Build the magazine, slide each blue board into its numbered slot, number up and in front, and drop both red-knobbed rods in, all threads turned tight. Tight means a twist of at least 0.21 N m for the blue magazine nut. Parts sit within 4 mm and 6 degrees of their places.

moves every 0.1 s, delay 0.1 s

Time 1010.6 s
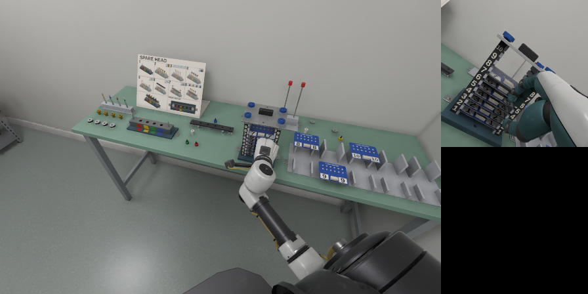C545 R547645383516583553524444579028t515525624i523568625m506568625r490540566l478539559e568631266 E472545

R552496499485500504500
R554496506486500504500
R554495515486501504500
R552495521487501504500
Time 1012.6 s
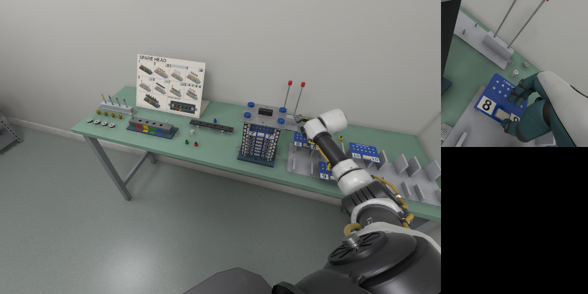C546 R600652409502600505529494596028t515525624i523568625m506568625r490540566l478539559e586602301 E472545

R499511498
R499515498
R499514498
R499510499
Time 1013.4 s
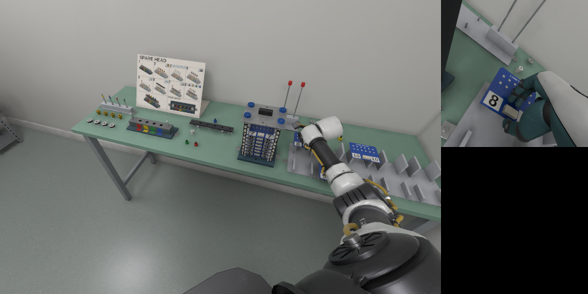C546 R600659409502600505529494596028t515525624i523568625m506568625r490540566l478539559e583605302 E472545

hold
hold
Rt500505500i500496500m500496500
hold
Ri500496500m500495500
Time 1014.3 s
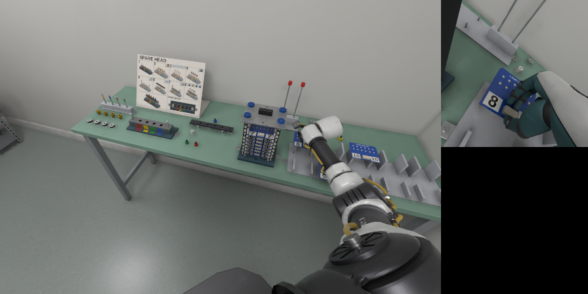C545 R600659409502600505529495596015t515532625i524562626m506561625r490540566l478539559e583605303 E472545

Rt500499500i500494500m500495500
Ri500494500m500495500
Ri500493500m500501500
Rt500502500i500497500m500499500
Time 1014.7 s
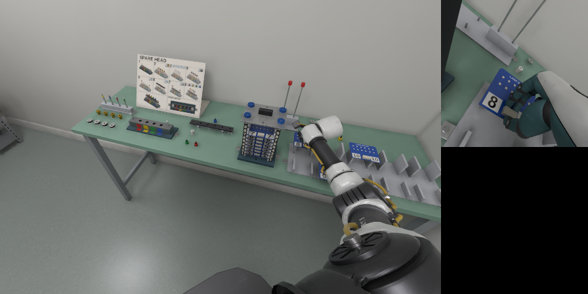C545 R600658409502600505529495596012t515530625i524556626m506557626r490540566l478539559e583605303 E472545

Rt501509498i499498499m500498499l501500500
Rt501514496i499496497m500494497r500500497l501500498
Rt501517495i498493497m500493497
R499498498r500500497l501500497
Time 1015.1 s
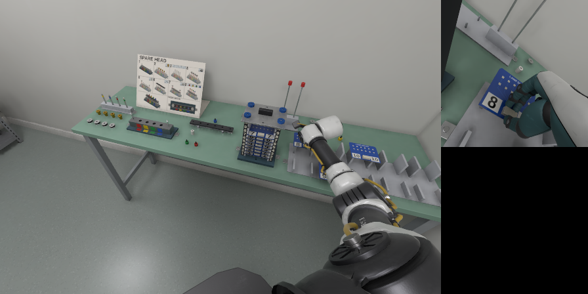C545 R600659409502600505529495596010t515532624i524556625m506556625r490540564l479539558e583605303 E472545

R499492498r500500497
R499483496i499492497m499493497r500500497l501500498
R497473494r500500497l500500498
R491473486500501500500
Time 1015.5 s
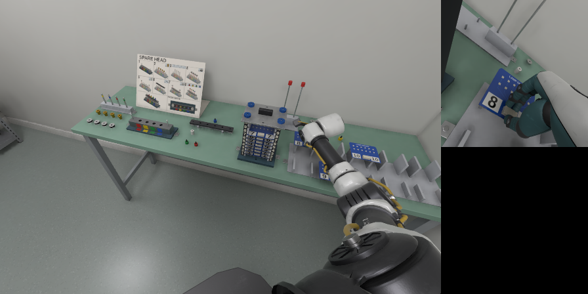C546 R599654407502600505529495596009t515532624i524556626m506557625r490540561l479539555e586603300 E472545

R483479477r500500497l500500498
R476488466500502500500
R471493458500502500500r500501498l500501498
R468498453500502500500
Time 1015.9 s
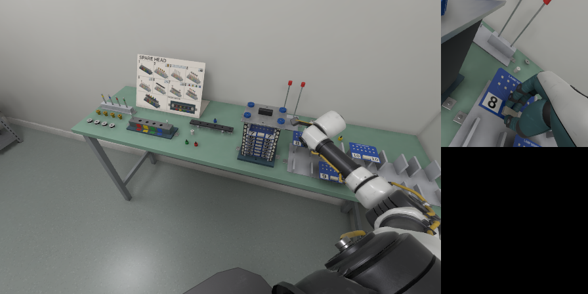C546 R591648396502600505531494595009t515532624i524556625m506557625r491540558l479540553e600598290 E472545

R466503451500502501500
R465506452t502515495r499501499l500501499
R464508453
R461507458499500500500
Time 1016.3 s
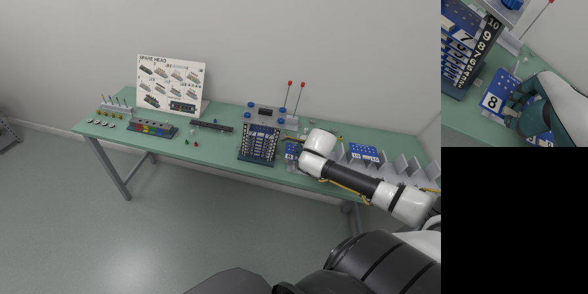C545 R578651377502600506533494594009t515532624i524556625m506557625r490541557l478541552e610587283 E472545

R456504464r500501499l500501499
R451497472499499500500
R448488483500498500500
R447480494500498500500r500502499
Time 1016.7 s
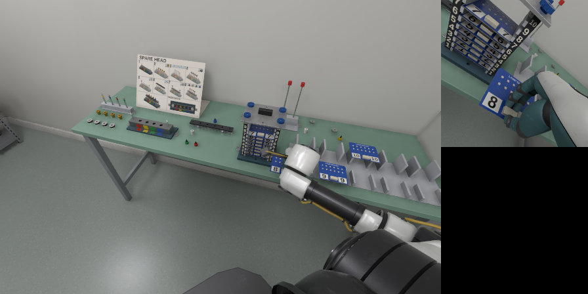C545 R560650366502600505532494595009t515532624i524556625m506557625r490542556l478542551e598609274 E472545

R447474504500498500500
R451470511499498500500
R457469515
R468473519500499500500
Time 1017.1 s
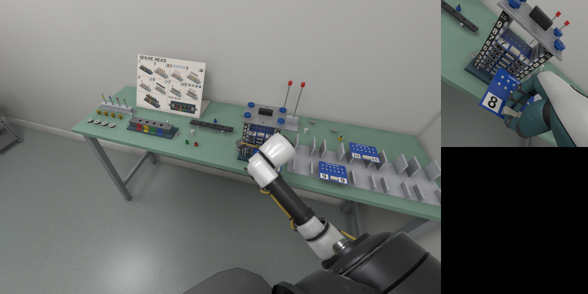C545 R542639368502600505530495595009t515532624i524556625m506557625r490543555l478542551e568628279 E472545

R481480524500499500500
R494488524
R501494520
R503497512
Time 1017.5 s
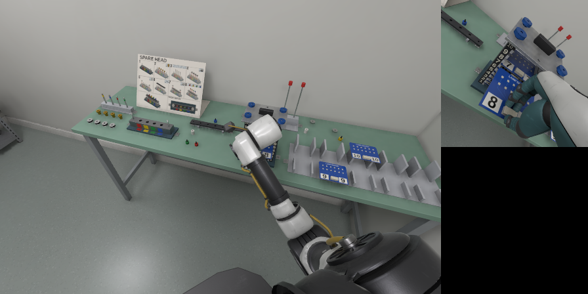C546 R537634378502600504529496596009t515532624i524556625m506557625r490543555l478542551e558627288 E472545

R501498505
hold
hold
hold
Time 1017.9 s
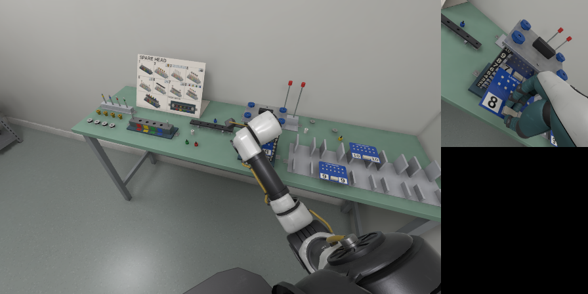C545 R538634379502600504529495596009t515532624i524556625m506557625r490543555l478542551e558626289 E472545

hold
hold
R500498503501501499500
R501499506502501498500
R502499510
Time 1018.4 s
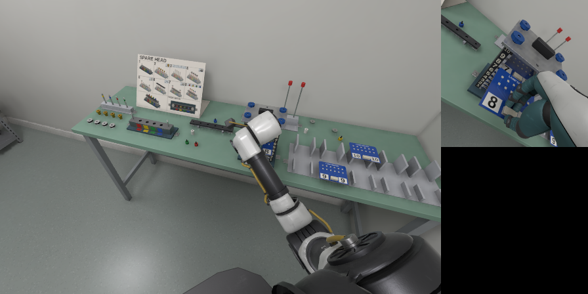C545 R538634380503600506530494595009t515532624i524556625m506557625r490543555l478542551e557626290 E472545

R503499511501501499500
R503500512504501498500
R503503511507501498500
R503504510508500498500
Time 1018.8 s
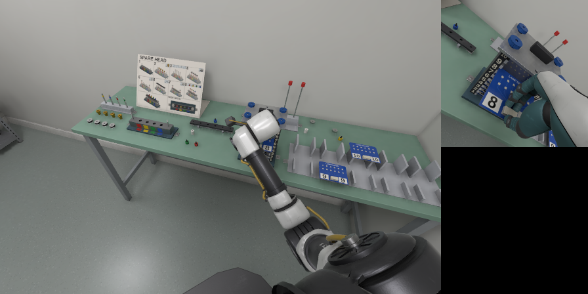C546 R539635386505599510531489595009t515532624i524556625m506557625r490543555l478542551e556626290 E472545

R503503508507500498500
R501501505
hold
hold
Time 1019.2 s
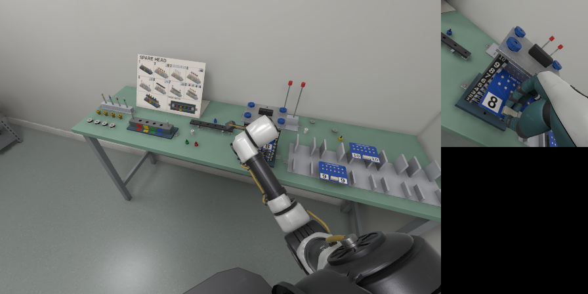C546 R540636388507598516530483594009t515532624i524556625m506557625r490543555l478542551e557627289 E472545

hold
hold
R500497499505499498500t502511497i499494498m500494497
R500496499510499497500t501504499i499498499m500498499
R500495498515498496500t500499500i500501500m500501500
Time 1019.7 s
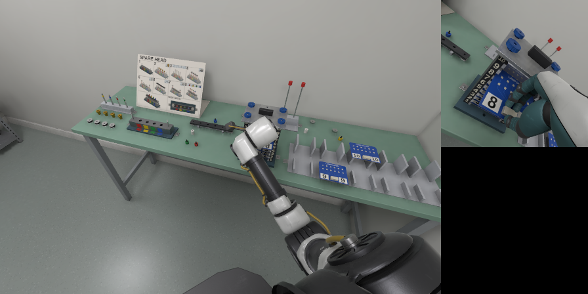C546 R541636389508597522529476593010t515532624i524556626m506557625r490543555l478542551e557628287 E472545

R500494499518498496500t500497500i500503500m500503500
R500495500519499495500t500495500i500505500m500505500
R500495501519500494500i500508500m500507500r500498504l500498504
R500496501519500494500t500498500i500506500m500505500l500499503
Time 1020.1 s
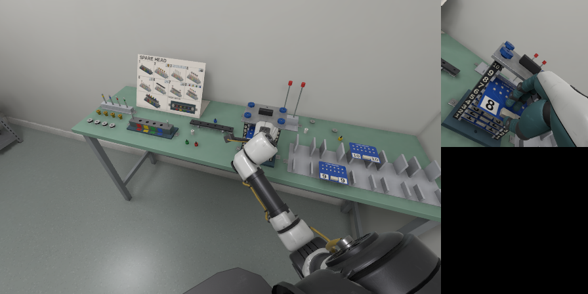C545 R541634390514588546525452584020t515527624i524561626m506562625r490543556l478541551e558631279 E472545

R500497501519500494500i500503500r500498507l501498506
R500497501518500495500
R499498499516500495500t500501500r500500503l500500503
R497499492511500496500r500500502l500500502
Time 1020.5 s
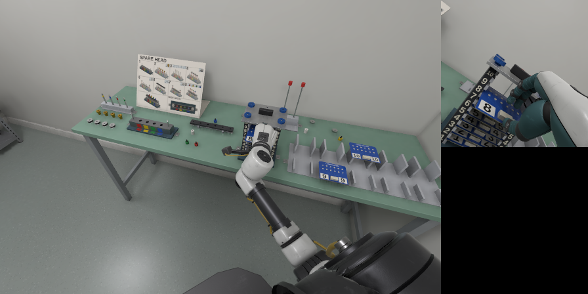C545 R541633391520573565521432570023t515527625i524565626m506564625r490541563l479540557e560632272 E472545

R494501485507500498500t500501500r500500502l500500502
R493505481505500499500t500502500l501499502
R494511481t500502500r500500502
R495517485502499499500
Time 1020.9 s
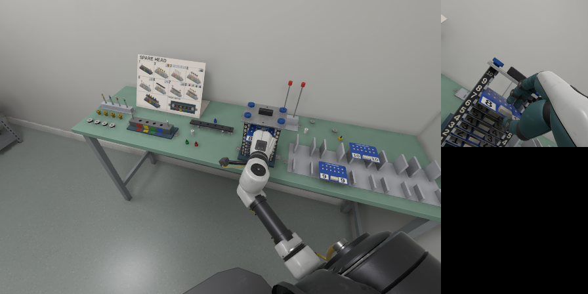C545 R539635385522567571519426564021t515528625i524564626m506564625r490541565l479539559e561633265 E472545

R497520490r500499501
R499517497500500500500
R500509503
R502500512
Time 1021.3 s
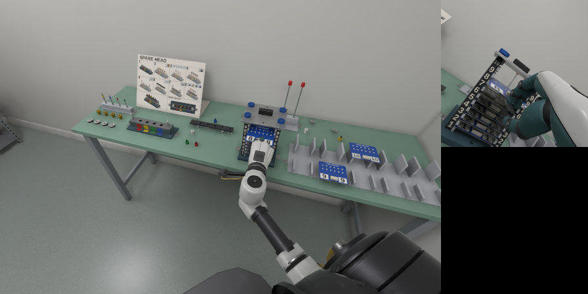C545 R539641383522567571519426564020t515529625i524564626m506564625r490540566l479539559e561634263 E472545

R505497519
R507495524
R507495525
R506496520
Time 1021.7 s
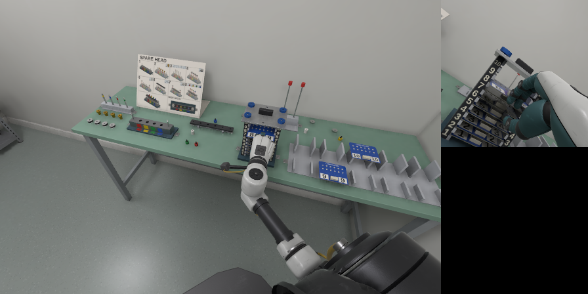C545 R541641392522567571519426564020t515529625i524564626m506564625r490540566l479539559e561632270 E472545

R504498514
hold
R500498502
hold
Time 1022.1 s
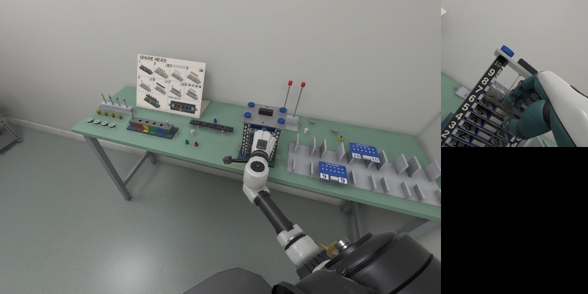C545 R543640396522567571519426564020t515529625i524564626m506564625r490540566l479539559e561631274 E472545

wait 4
R498498500
hold
hold
R499499499
hold
hold
R499499500
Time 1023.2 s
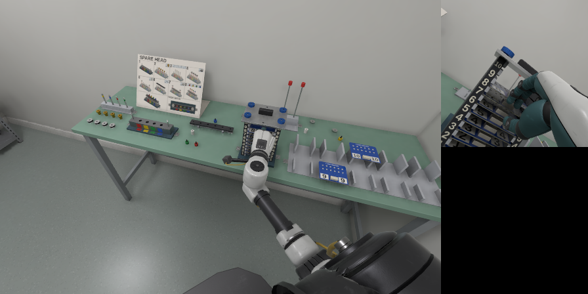C545 R542640396522567571519426564020t515529625i524564626m506564625r490540566l479539559e561631274 E472545

R500498501
R500498502
R500498502
hold
hold
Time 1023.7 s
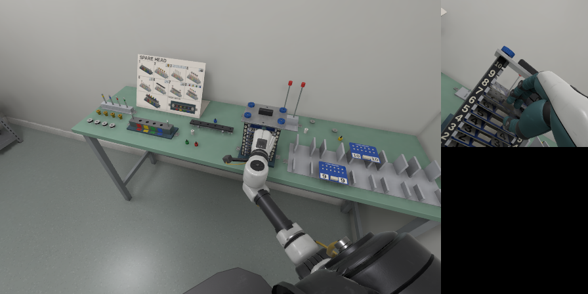C545 R543640397522567571519426564020t515529625i524564626m506564625r490540566l479539559e561631275 E472545

hold
R498499494t500496500i500504500m500504500
R496498489499500500500
R493498480
R491497475498500501500
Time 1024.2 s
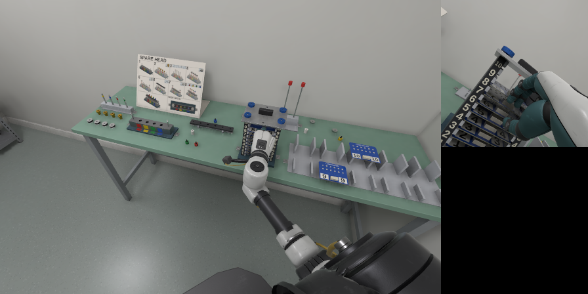C545 R542640394522567571519426565027t515526625i524568626m506568625r490540566l479539559e561632271 E472545

R493499476
R495498483
R497499491499500500500
hold
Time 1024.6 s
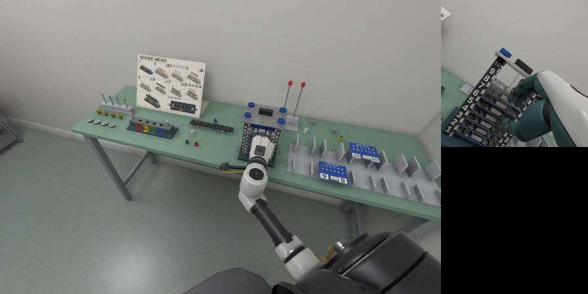C545 R540640386521569569520427566028t515525625i524568626m506568625r490540566l479539559e561633266 E472545

hold
hold
hold
B499501495
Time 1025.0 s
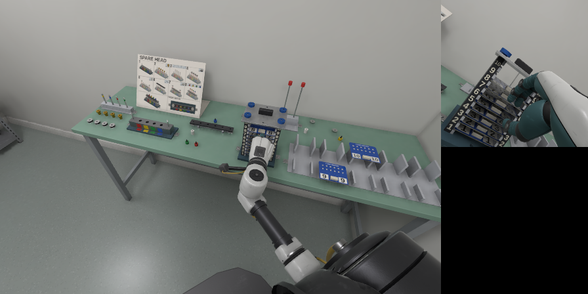C545 R539640386521569569520428567028t515525625i524568626m506568625r490540566l479539559e560633265 E472545

B495505481
B490509462
B487513450
B486513448
